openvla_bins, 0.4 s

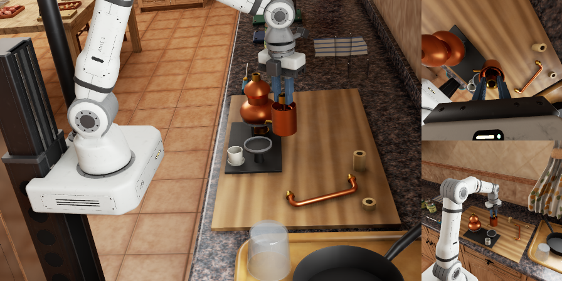R 184 -109 1340, 11 86 50, 76 25 -60, 24. Camera 784, -11 -86 -50

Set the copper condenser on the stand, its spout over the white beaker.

102 131 124 121 79 99 33
